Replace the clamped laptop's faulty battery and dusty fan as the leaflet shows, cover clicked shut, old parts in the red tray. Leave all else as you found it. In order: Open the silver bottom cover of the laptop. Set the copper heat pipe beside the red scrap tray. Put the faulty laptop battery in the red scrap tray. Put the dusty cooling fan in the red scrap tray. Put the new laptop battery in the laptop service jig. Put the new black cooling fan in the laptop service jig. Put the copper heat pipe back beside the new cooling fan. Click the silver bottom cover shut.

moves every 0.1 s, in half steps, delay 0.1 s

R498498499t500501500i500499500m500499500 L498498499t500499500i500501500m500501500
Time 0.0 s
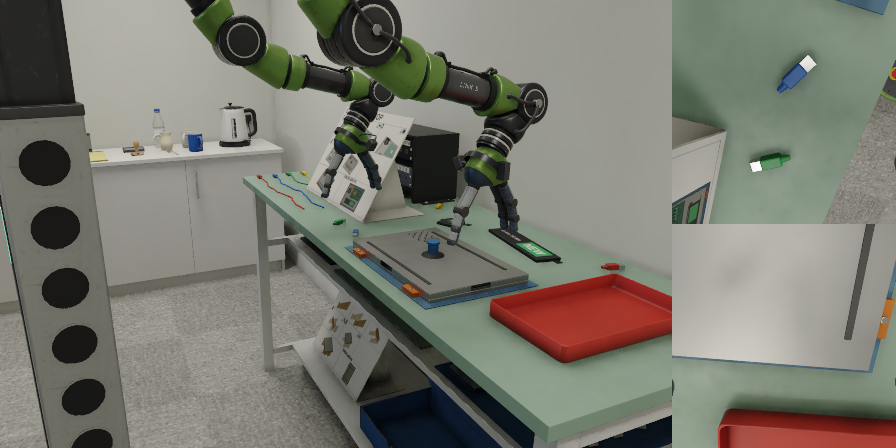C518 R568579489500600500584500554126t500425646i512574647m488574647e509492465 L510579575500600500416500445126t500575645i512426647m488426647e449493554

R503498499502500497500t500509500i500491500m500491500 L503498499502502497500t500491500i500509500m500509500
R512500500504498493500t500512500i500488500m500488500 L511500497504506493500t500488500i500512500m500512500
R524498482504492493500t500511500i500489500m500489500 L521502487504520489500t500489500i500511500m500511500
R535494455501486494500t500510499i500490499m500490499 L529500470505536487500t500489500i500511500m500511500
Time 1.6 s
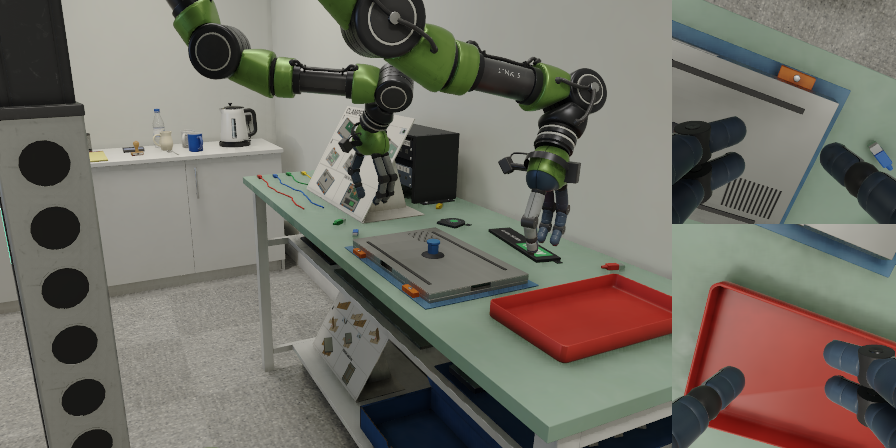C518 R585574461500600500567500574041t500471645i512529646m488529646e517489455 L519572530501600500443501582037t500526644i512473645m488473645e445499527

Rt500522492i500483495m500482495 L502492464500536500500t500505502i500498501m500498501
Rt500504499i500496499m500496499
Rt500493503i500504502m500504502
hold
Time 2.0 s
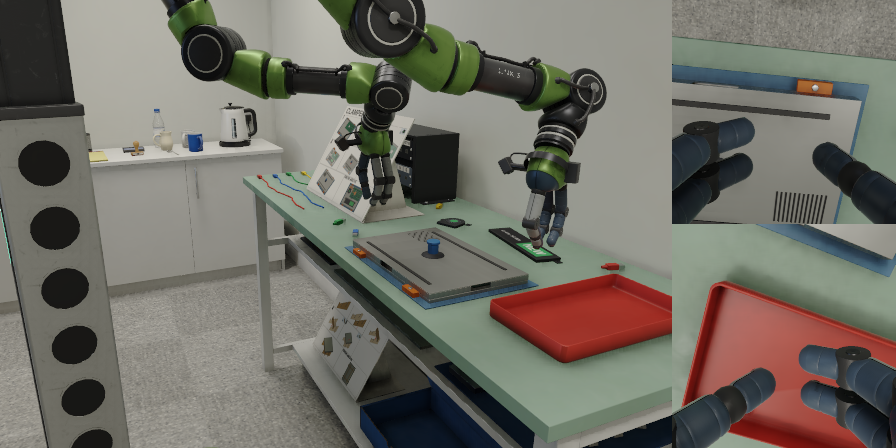C518 R585574461500600500567500574013t500486640i512517643m488516643e517489455 L520571524500600500460500592034t500525644i512475646m488475646e443500524

hold
hold
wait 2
R496496500 L495498501
R493494500
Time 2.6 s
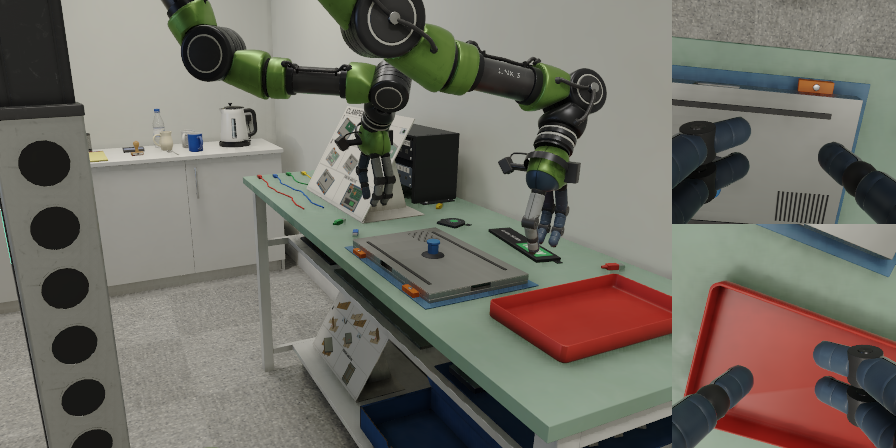C518 R585574461500600500567500574035t500473646i512525647m488525647e517489455 L520570524500600500461500592039t500529645i512473646m488473646e443500524

hold
L496498500
L496498500
hold
hold
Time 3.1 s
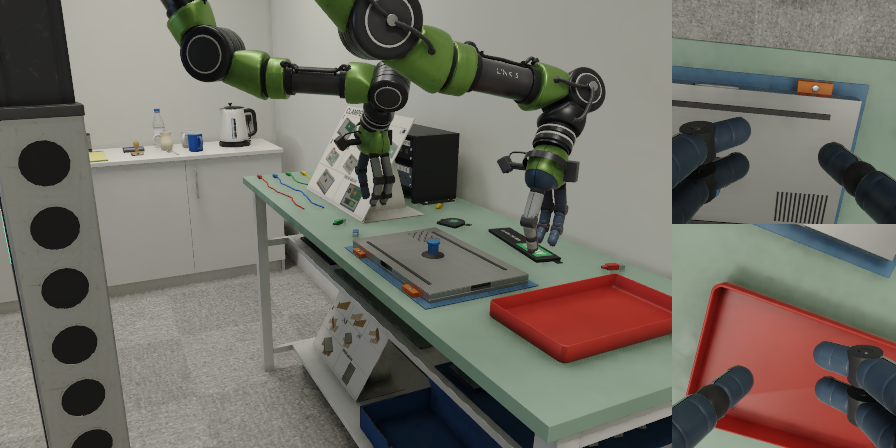C518 R584574461500600500567500574035t500473646i512525647m488525647e516490455 L520570524500600500461500592039t500529645i512473646m488473646e442500524

hold
B507500494
B518501483
B531502471
B539502464
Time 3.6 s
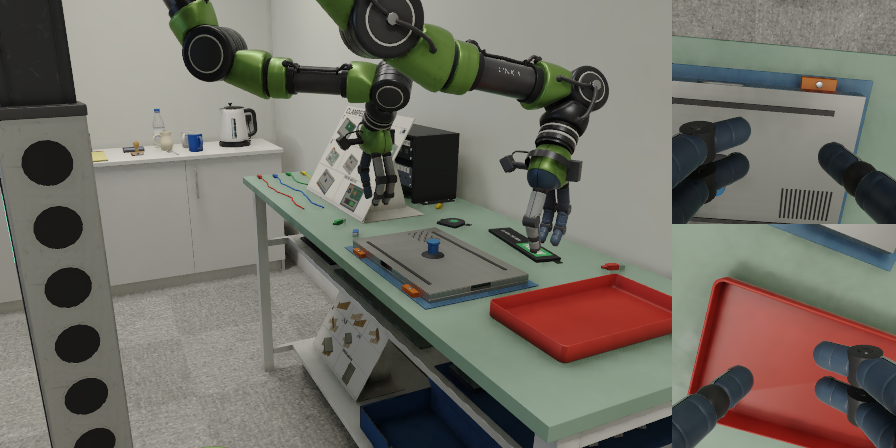C518 R585573458501600500569500573035t500473646i512525647m488525647e518490454 L522570523501600500463500593039t500529645i512473646m488473646e446500525

B543501460
B542501461
B537501466
B527501475
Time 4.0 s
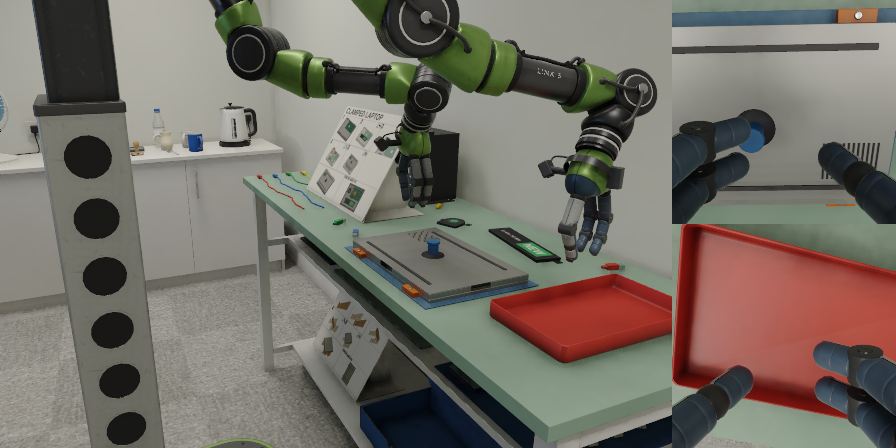C518 R598574450500600500576500565035t500473646i512525647m488525647e530489452 L543571521500600500473500596039t500529645i512473646m488473646e465500530

B513501487
hold
hold
hold
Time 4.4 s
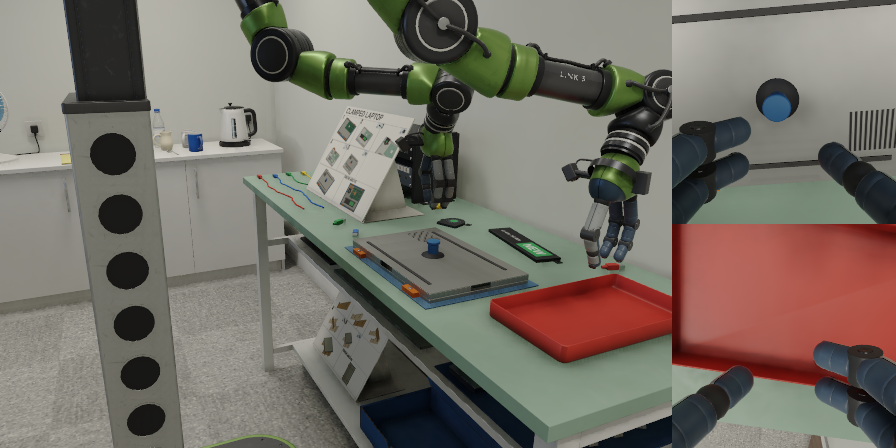C518 R602574444500600500579500561035t500473646i512525647m488525647e532491450 L550571518500600500478500597039t500529645i512473646m488473646e473500532

hold
hold
hold
hold
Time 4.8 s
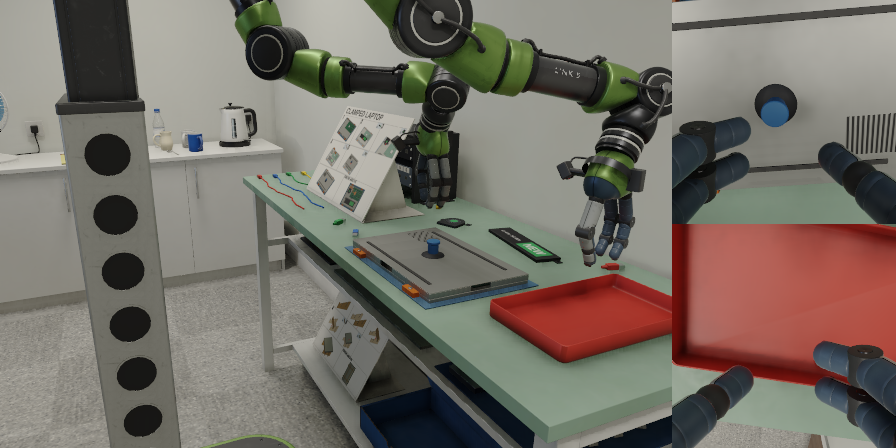C518 R601573445500600500579500561035t500473646i512525647m488525647e534490451 L549570518500600500478500597039t500529645i512473646m488473646e473500532

hold
hold
hold
hold
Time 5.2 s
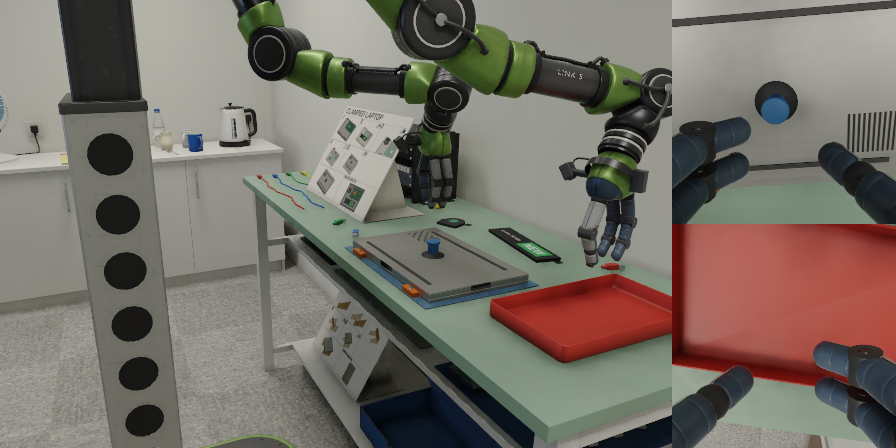C518 R602573445500600500579500561035t500473646i512525647m488525647e533490451 L549570518500600500478500597039t500529645i512473646m488473646e473500532

hold
hold
R497504501e504504500 L497506501e503506499
R496518500e504518500 L496520500e503520499
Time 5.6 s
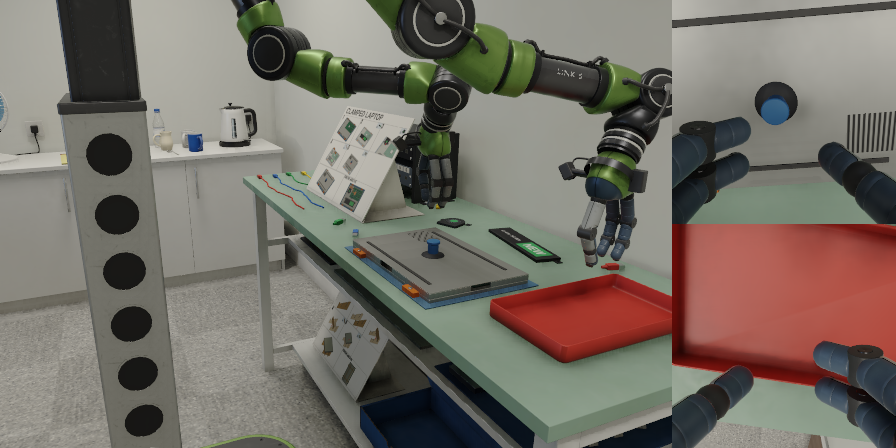C518 R602574445500600500579500561035t500473646i512525647m488525647e534490451 L549570518500600500478500597039t500529645i512473646m488473646e473500532

R495536501e504534500 L495536501e503536499
R496548500e504544500 L497548501e503548499
R497548501e504548500 L499548502e504550500
R497536501e504536500 L499538502e503538499
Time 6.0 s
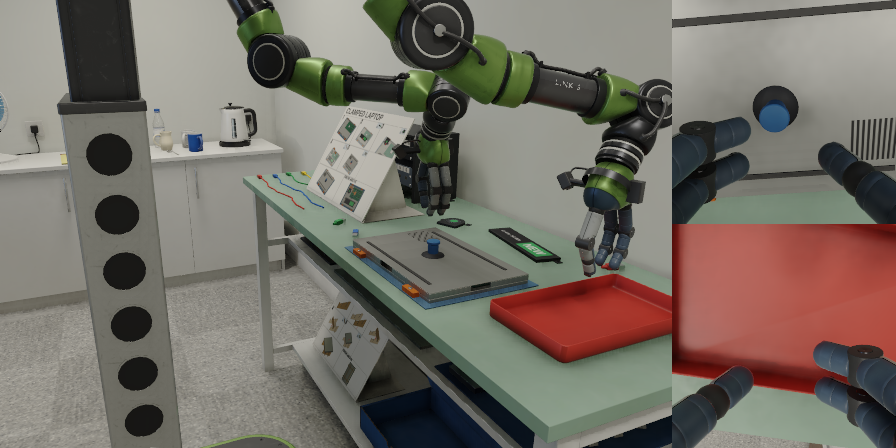C518 R602579445500600500579500561035t500473646i512525647m488525647e533494451 L549575518500600500478500597039t500529645i512473646m488473646e473505532

hold
hold
hold
hold
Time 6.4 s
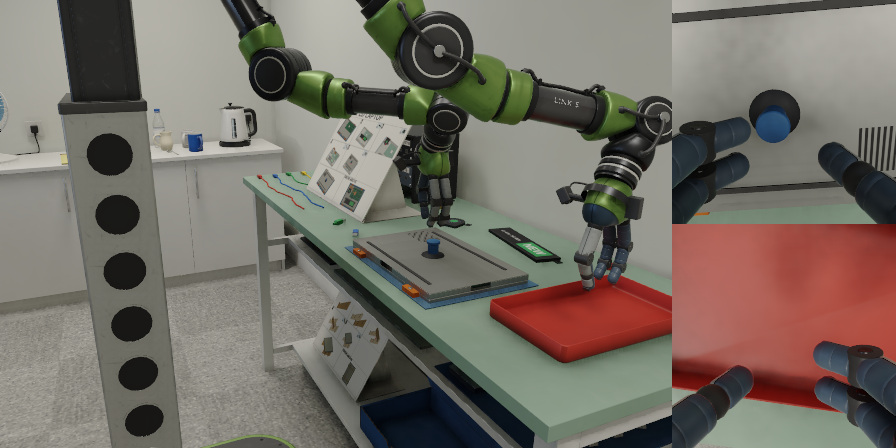C518 R602583445500600500579500561035t500473646i512525647m488525647e533500451 L549580518500600500478500597039t500529645i512473646m488473646e473510532

hold
hold
L500508500
L502520501
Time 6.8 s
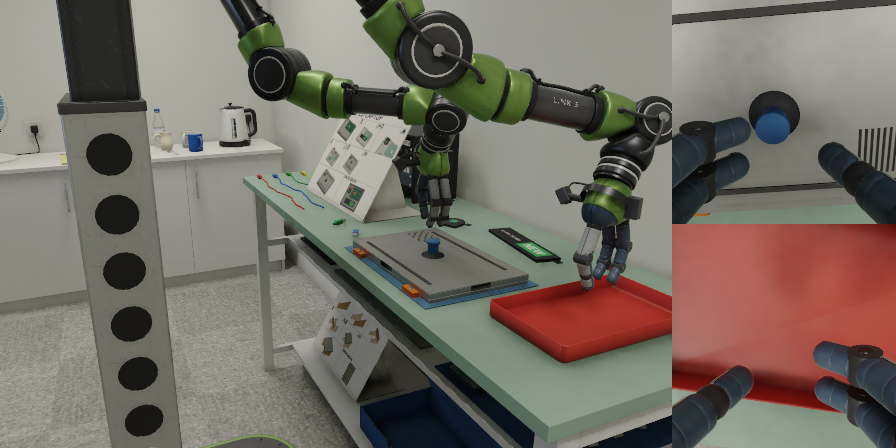C518 R602583445500600500579500561035t500473646i512525647m488525647e533500451 L549580518500600500478500597039t500529645i512473646m488473646e473510532

R497496501 L505542503
L507558504
L507562504
L502558504
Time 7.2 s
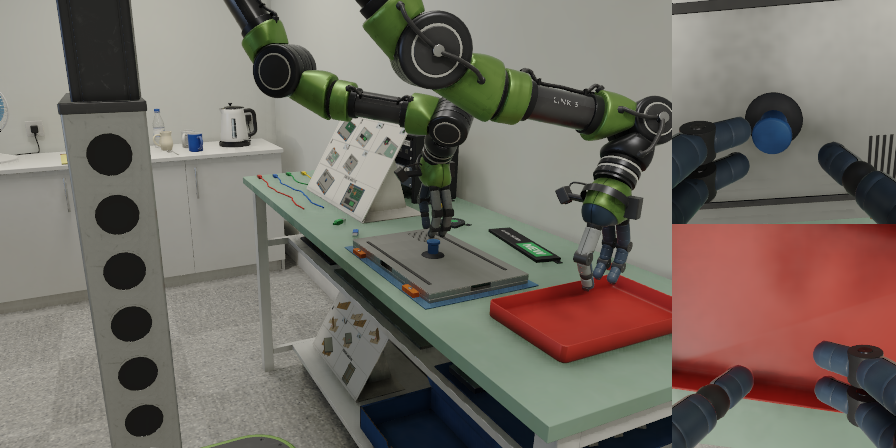C518 R602583445500600500579500561035t500473646i512525647m488525647e533500451 L550587519500600500478500597040t500529645i512473646m488473646e476508531

L501546503
L496536502
L497520501
hold
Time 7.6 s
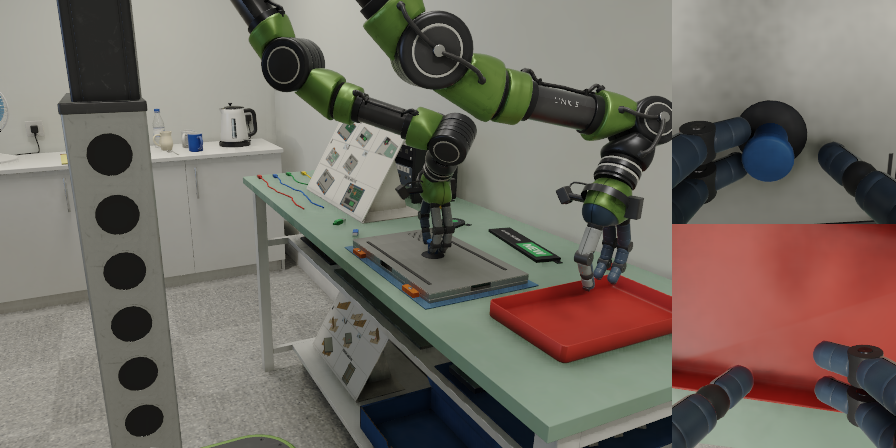C518 R602583445500600500579500561035t500473646i512525647m488525647e533500451 L551595519500600500478500597040t500529645i512472646m488473646e480505530

hold
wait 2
Lt500492500i500507500m500507500
Lt500489500i500511500m500511500
Lt500489500i500511500m500511500
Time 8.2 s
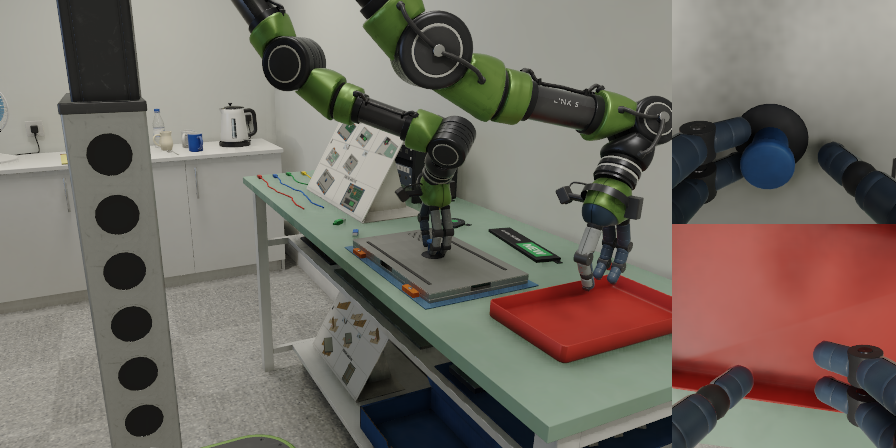C518 R602583445500600500579500561035t500473646i512525647m488525647e533500451 L551596519500600500478500597038t500528645i512473646m488473646e480505529

Lt500498499i500501500m500501500
Lt500491496i500508497m500507497
Lt500480489i500517493m500516493
Lt500472484i500525489m500523489
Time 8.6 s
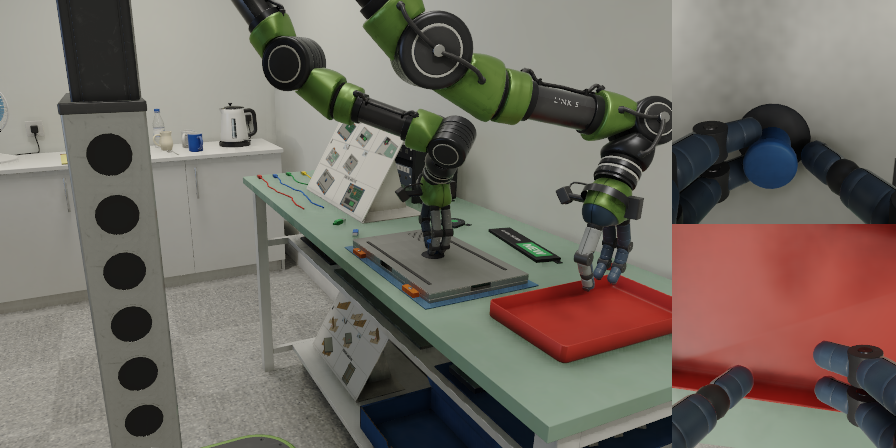C518 R602583444500600500579500561035t500473646i512525647m488525647e533500451 L551596518500600500478500597023t500519645i512479647m488480647e480505529

Lt500480488
L495498504t500478488i500527489m500523490
hold
hold
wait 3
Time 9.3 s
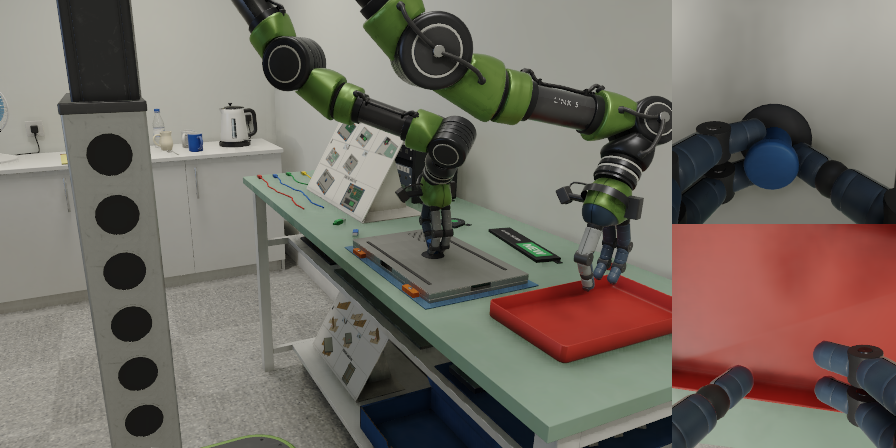C518 R602583445500600500579500561035t500473646i512525647m488525647e533500451 L551596518500600499478501597011t500510641i512481646m488484645e480505529

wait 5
L496498502t500488495i500514495m500512496
L496496500t500501500i500501500m500501500
L498496496t500501500i500499500m500499500
L497496494t500502500i500497500m500498500
Lt500501500m500498500
L498496496
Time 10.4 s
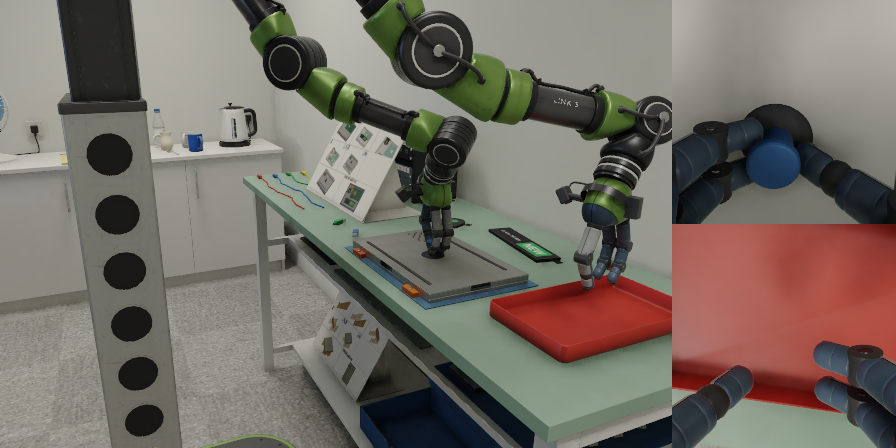C518 R602583445500600500579500561035t500473646i512525647m488525647e533500451 L551596518500600500478500597015t500513642i512479646m488482645e481504529

Lt500500499i500501500
Li500501500
hold
Lt500498499
Lt500508504i500503501m500503501
hold
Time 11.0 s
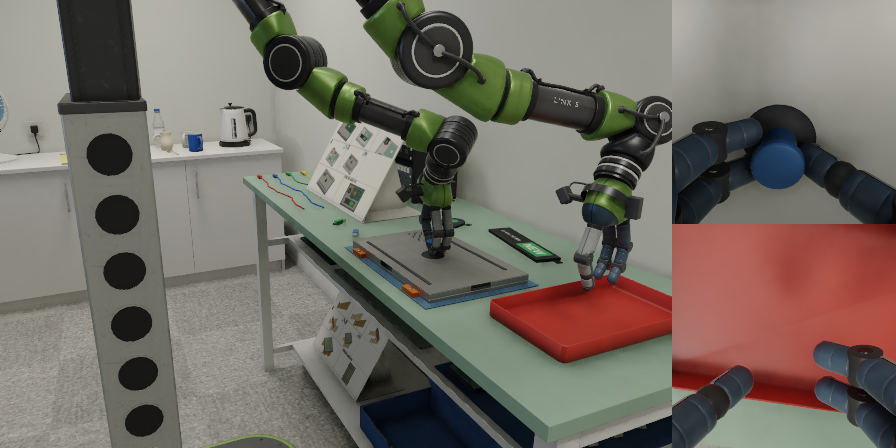C518 R602583445500600500579500561035t500473646i512525647m488525647e533500451 L551596517500600500478500597019t500516642i512479646m488481646e481504529

Li500504500
Li500505500m500503500
Lt500492498i500506498m500505498
Lt500497500i500503500m500502500
L496498502t500496500i500499500m500499500
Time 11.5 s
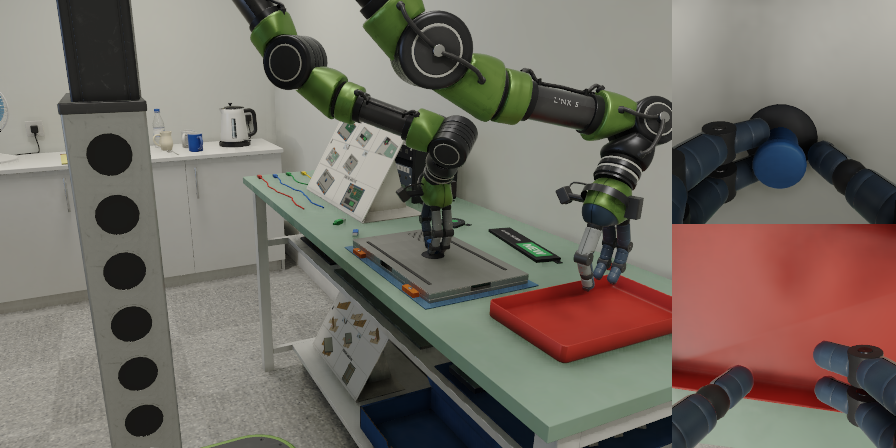C518 R602583445500600500579500561035t500473646i512525647m488525647e533500451 L551595517500600500478500597021t500522645i512484647m488484646e481504529

Lt500497501i500499500
Lt500495498i500505498m500504498
Lt500484493i500515495m500514495
Lt500482491i500518493m500517494
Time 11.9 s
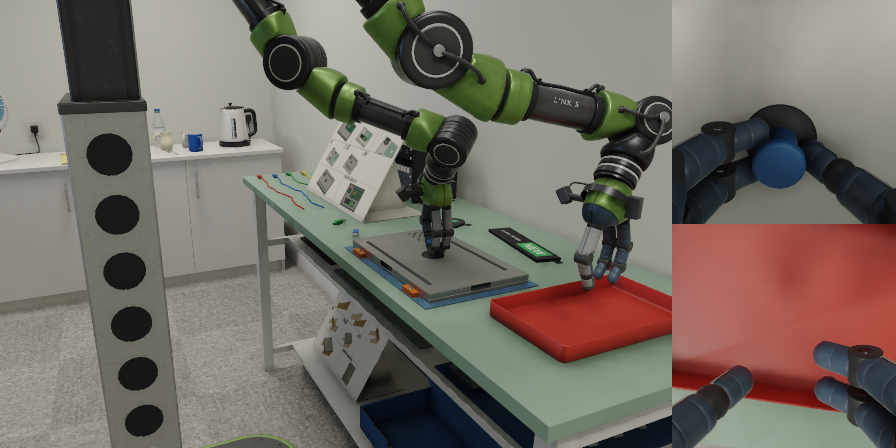C518 R602583445500600500579500561035t500473646i512525647m488525647e533500451 L551595517500600500478500597017t500517645i512483647m488484646e481504529

Lm500516494
hold
Lm500514494
Lt500485493
Li500515494
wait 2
L496488502
L496478502
L496458502
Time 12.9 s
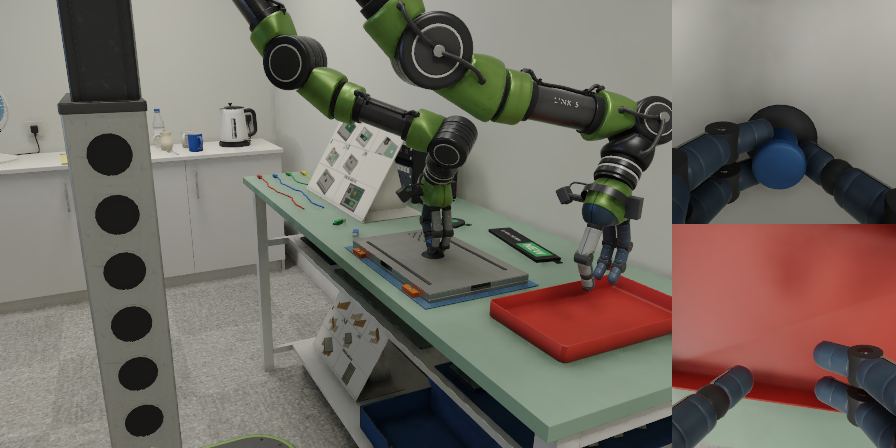C518 R602583445500600500579500561035t500473646i512525647m488525647e533500451 L551596517500600500478500597012t500514644i512485646m488487646e481504529

L494442503500502500500
L475422516500504500500
R496498502 L452406532500506500500
R490498513500494500500 L417406556500510500500
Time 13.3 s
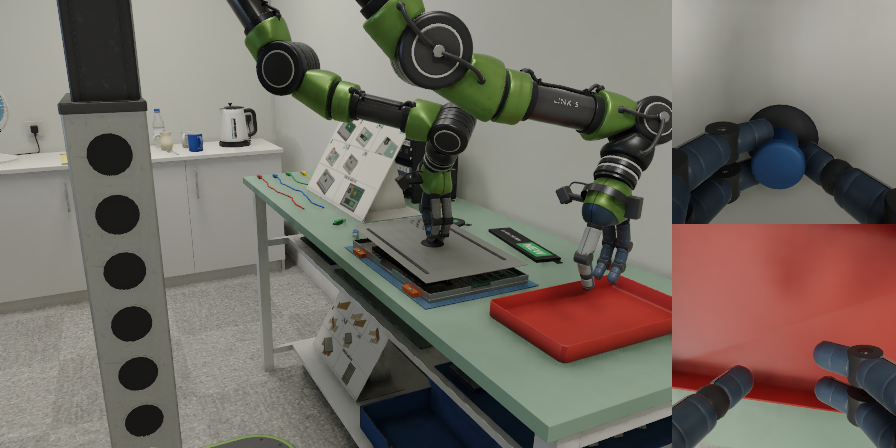C518 R602583445500600500579500561035t500473646i512525647m488525647e533500451 L551589518500600500478500598012t500514644i512485646m488487646e476508531

R482496527500486500500 L390412575500514500500
R469496554500472500500 L372422590501518498500
R455498578500460500500 L365426598500520496500
R444498602500448500500 L363430599502520497500
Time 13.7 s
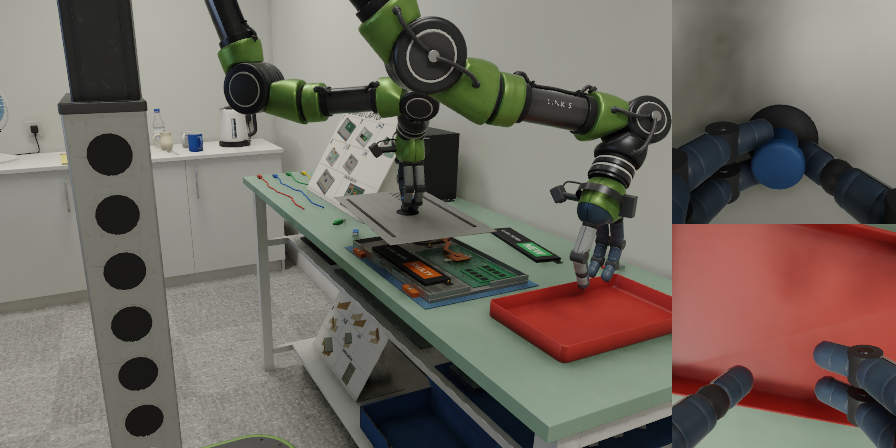C518 R600583448500600500575500566035t500473646i512525647m488525647e530502452 L536573528501600500485501599012t500514644i512485646m488487646e456518539

R438498616500440500500 L362432600501518498500
R433498625500436500500 L360438599502512504500
R432500627501434498500 L359446601501506505500
R431500629501434498500 L361454605501500505500
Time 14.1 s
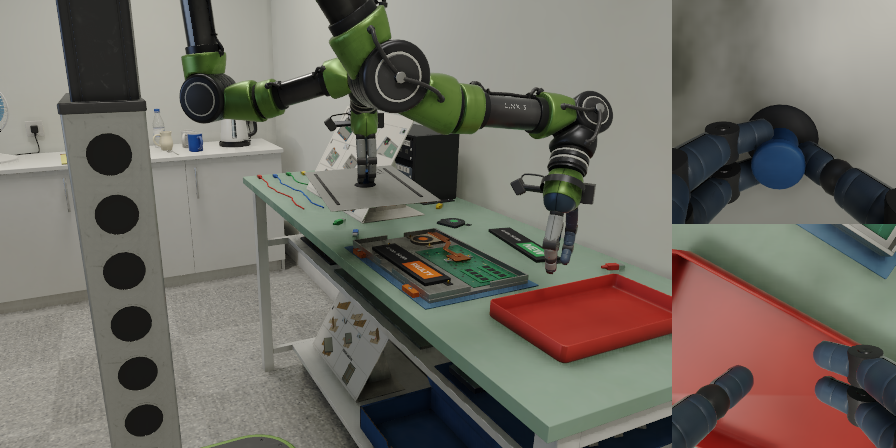C518 R591583466500600500551500586035t500473646i512525647m488525647e518509459 L514562544502600499495501600012t500514644i512485646m488487646e431522548

R432500627500434500500 L363460610502496504500
R432498627500434500500 L366466617501490503500
R432500627500434500500 L372472622502488501500
R432500627502434501500 L385478628502482501500
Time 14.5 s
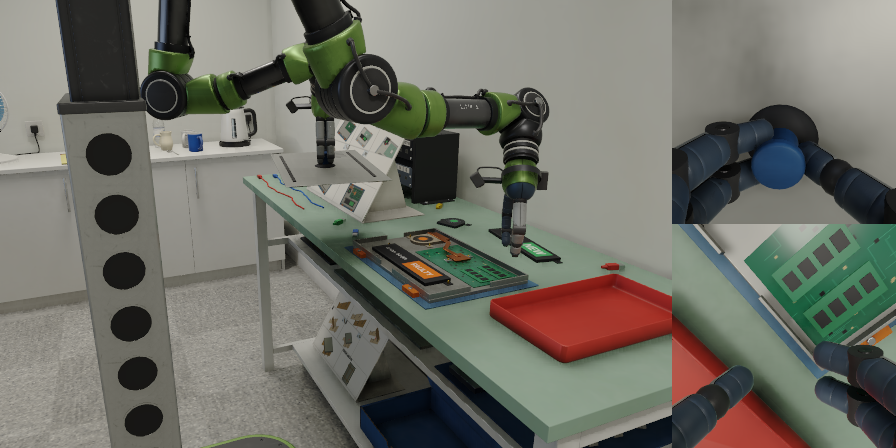C518 R580583486500600500516500599035t500473646i512525647m488525647e507513465 L492556562500600499494501600011t500514643i512485646m488487646e409520550

R433504625502434501500 L404484634502480501500
R436508615502438501500 L439492642502478501500t500486494i500516493
R443516603502444501500 L466498651503476502500
R459522576502460501500 L455500650504476500500
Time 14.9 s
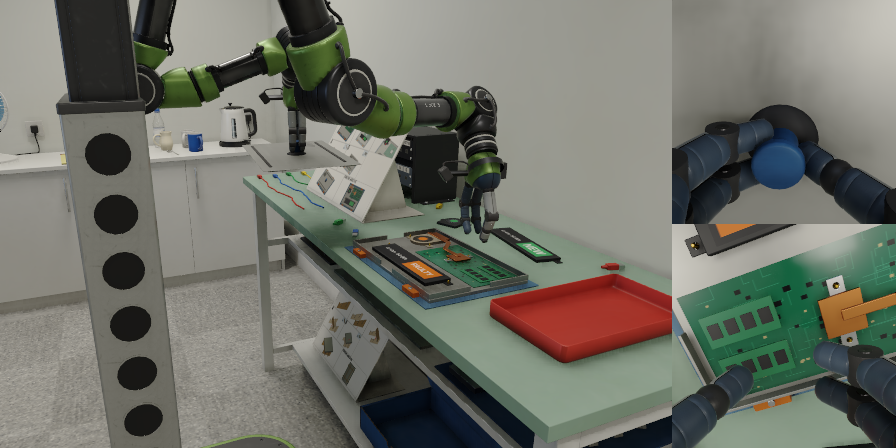C518 R570584507500600499480500598035t500473646i512525647m488525647e500515470 L476553583500600498484502599011t500514644i512485646m488487646e400517538

R475526548503474499500 L424500643504474500500
R487518523 L386500626503472499500
L364502609502472501500
L359502585502472501500
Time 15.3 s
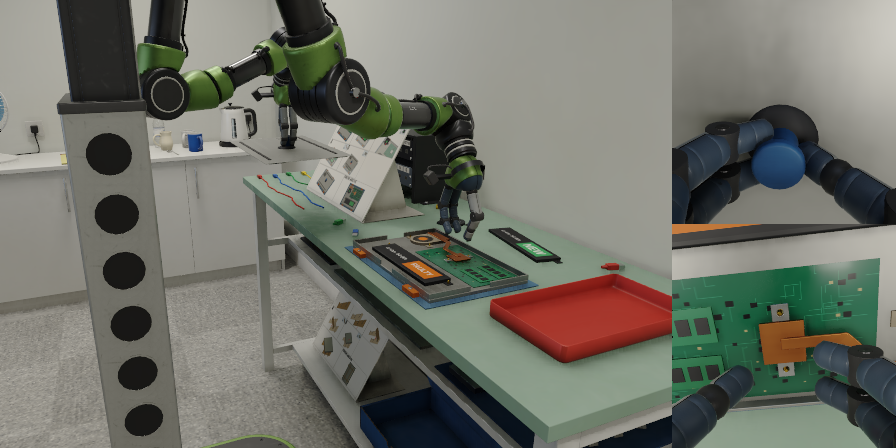C518 R565587517500600500462500593035t500473646i512525647m488525647e498515473 L469553604500600499472501596011t500514644i512485646m488487646e412519531

R498500496500500500500 L370502566503474502500
R499500497 L400500546503480502500
L431500532503486502500
L462500518
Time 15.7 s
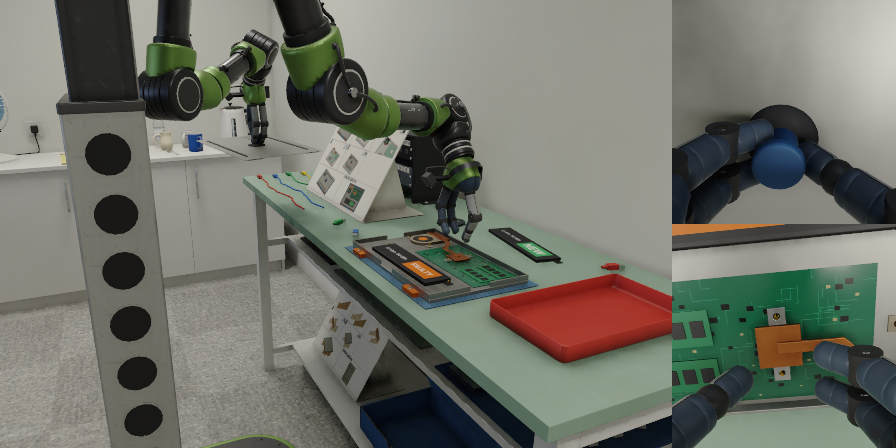C518 R564588517500600500461500592035t500473646i512525647m488525647e498515473 L446553618501600499457501590011t500514644i512485646m488487646e420519526

L482500508502496501500
hold
L496498500
hold
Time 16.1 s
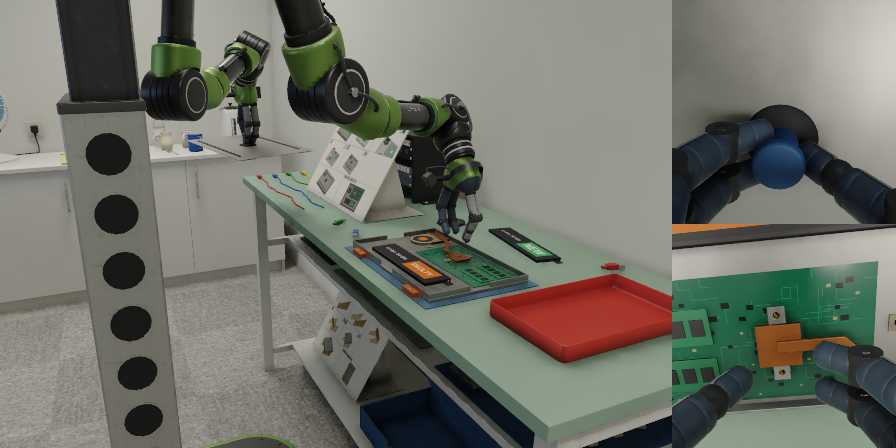C518 R564588517500600500461500592035t500473646i512525647m488525647e498515473 L441553621500600500454500589011t500514644i512485646m488487646e422519526

hold
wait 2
R502500497 L500498496
hold
hold
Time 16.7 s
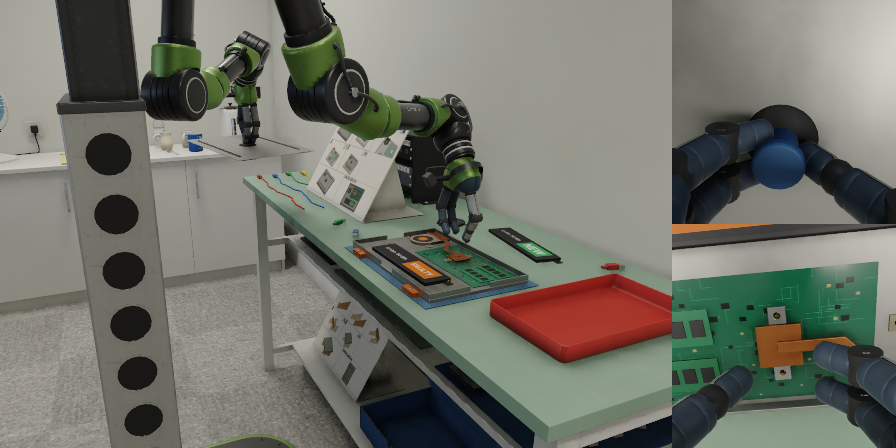C518 R564588517500600500461500592035t500473646i512525647m488525647e498515473 L441553621500600500453500589011t500514644i512485646m488487646e422519526

hold
hold
R499508497
R499520497
R500538496 Lt500487495i500517493
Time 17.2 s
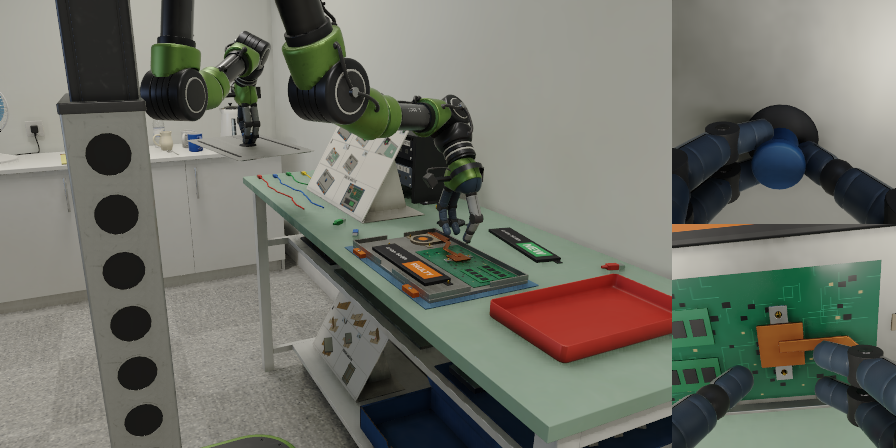C518 R564588517500600500461500592035t500473646i512525647m488525647e498514473 L441554621500600500453500589011t500514644i512485646m488487646e421519526

R499550495
R499550495
R498538496
R499522497 Li500515493
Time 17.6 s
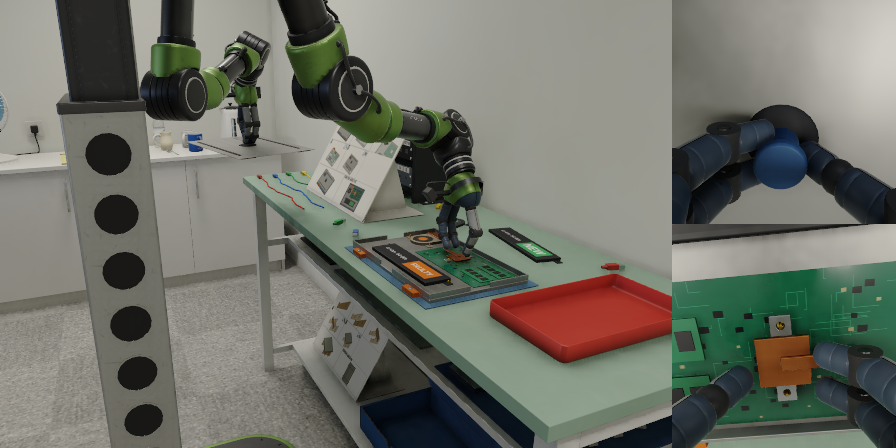C518 R565596517500600500461500592035t500473646i512525647m488525647e500514474 L441554621500600500453500589012t500515644i512486646m488487645e421519526

Lt500488495i500514494m500512495
hold
hold
Rt500504500i500496500m500496500
Rt500512500i500488500m500488500
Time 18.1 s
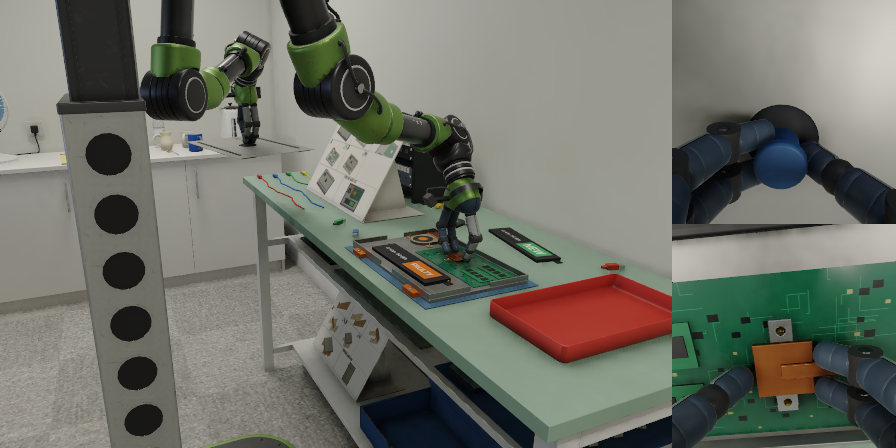C518 R565598517500600500461500592035t500473646i512525647m488525647e500513475 L441554621500600500453500589012t500515644i512486646m488487645e421519526

Rt500512500i500488500m500488500
hold
Rt500508496i500493497m500493497
Rt500518491i500485493m500485493
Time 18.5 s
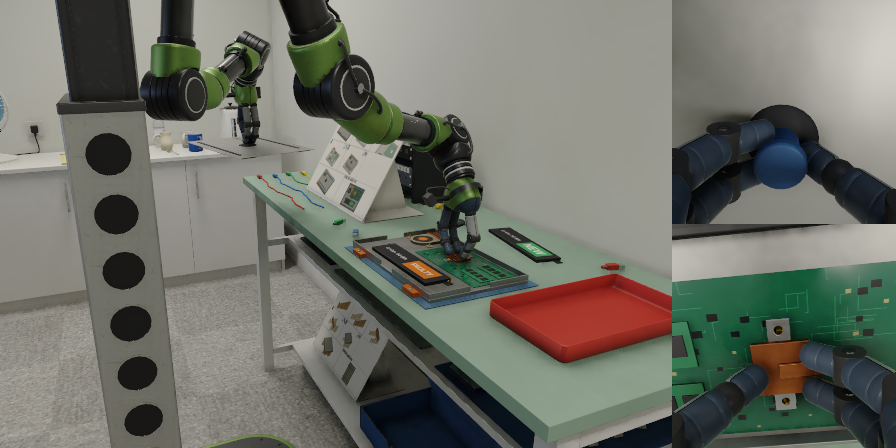C518 R565598517500600500461500592019t500482646i512518648m488518648e500513475 L441554621500600500453500589012t500515644i512486646m488487645e421519526

Rt500528484i500477489m500477489
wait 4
R499496497
R499494497
R499490497
R499486497
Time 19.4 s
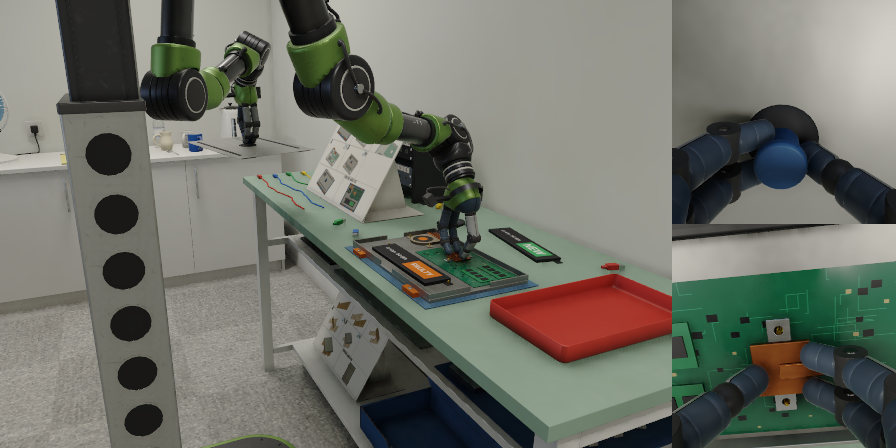C518 R565598517500600500461500592019t500482645i512518647m488518647e500513475 L441554621500600500453500589012t500515644i512486646m488487645e421519526

R499480497
R498480499
R498484499
hold
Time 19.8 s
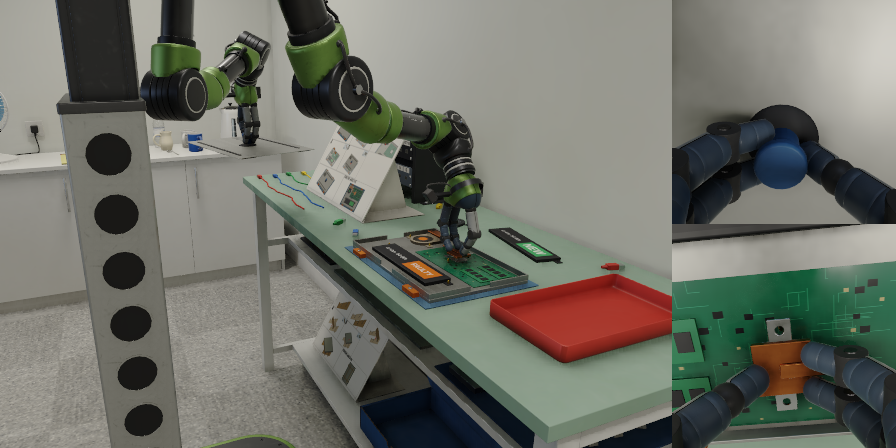C518 R565596517500600500461500592019t500483645i512518647m488518647e500514474 L441554621500600500454500589012t500515644i512486646m488487645e421519526

hold
hold
R499484497
R500470493
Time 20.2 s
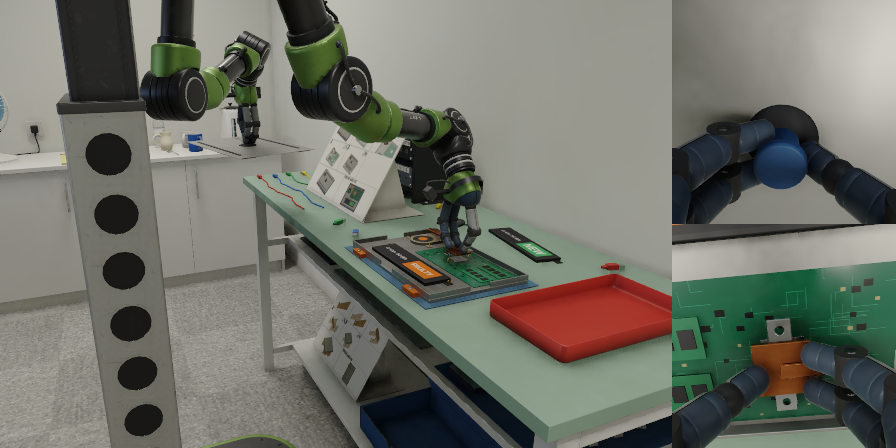C518 R565595517500600500461500592019t500483645i512518647m488518647e499514474 L441554621500600500453500589012t500515644i512486646m488487645e421519526

R500450472
R498440443500496500500
R498444407502494501500
R499460377502490501500
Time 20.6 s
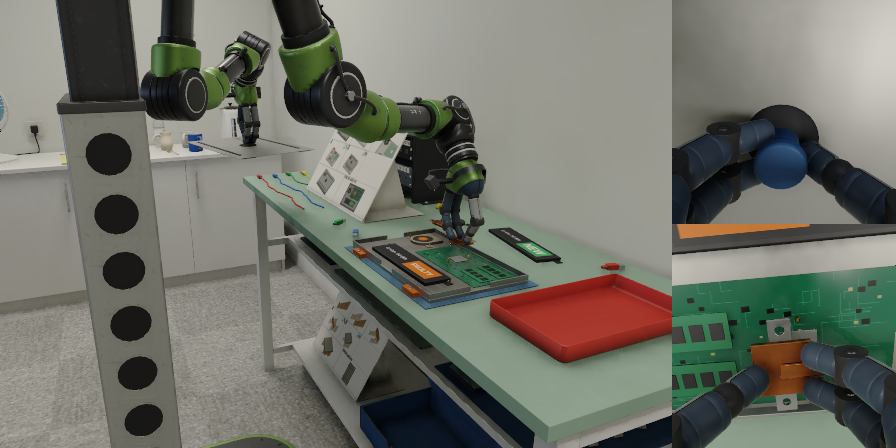C518 R565587512500600500460500592019t500483645i512518647m488518647e497516471 L441554621500600500453500589012t500515644i512486646m488487645e421519526

R500478359502490501500
R500490352502490501500
R500496352500490500500
R500498352500490500500
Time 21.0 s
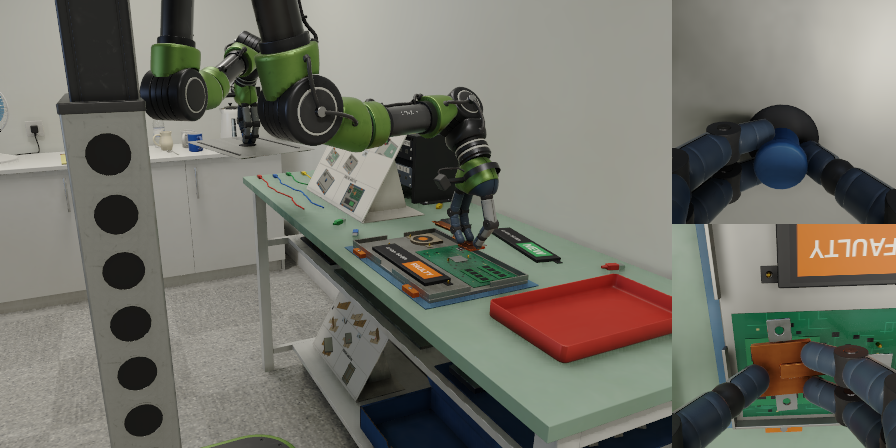C518 R565584490499600502455498589019t500483645i512518647m488518647e488520458 L441553620500600500453500589012t500515644i512486646m488487645e422519526

R500498352500488500500
R500498352500488500500
R498500351500490500500
R498500351500490500500
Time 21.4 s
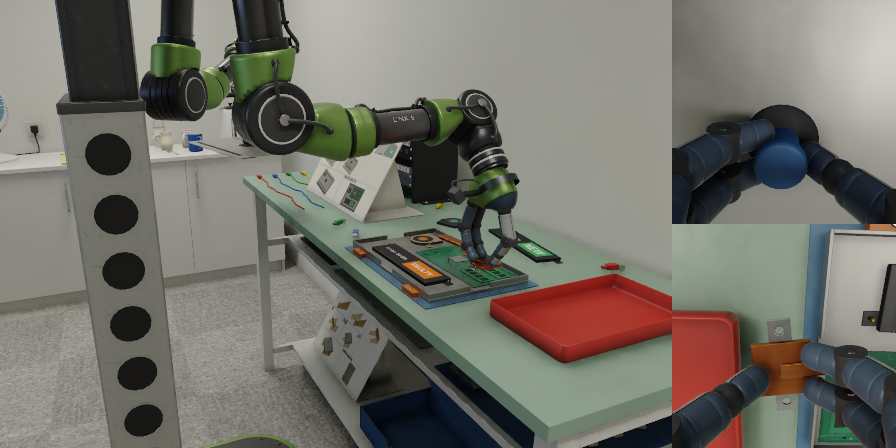C518 R565583466498600502450497586019t500483645i512518647m488518647e478522449 L441553620500600500453500589012t500515644i512486646m488487645e421519526

R500500352500490500500
R500500352500490500500
R500506352500490500500
R499516357500490500500
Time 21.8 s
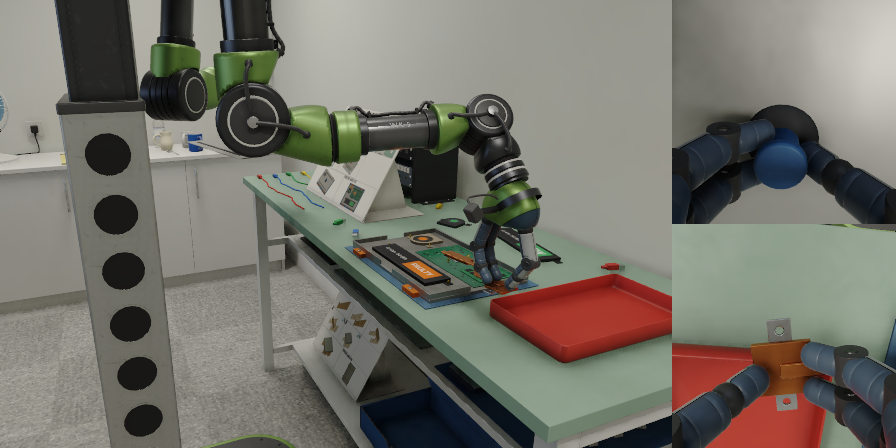C518 R565584442497600503445496583019t500483645i512518647m488518647e472522447 L441553620500600500453500589012t500515644i512486646m488487645e421519526

R499538377500490500500
R499558402500492500500
R500562440
R499554469
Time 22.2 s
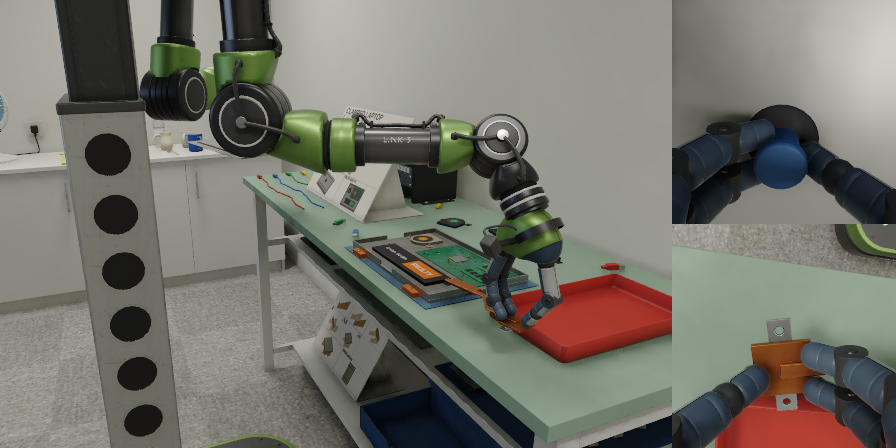C518 R565590423496600503441495580019t500483645i512518647m488518647e471522447 L441553620500600500453500589012t500515644i512486646m488487645e421519526

R499534490
hold
hold
hold
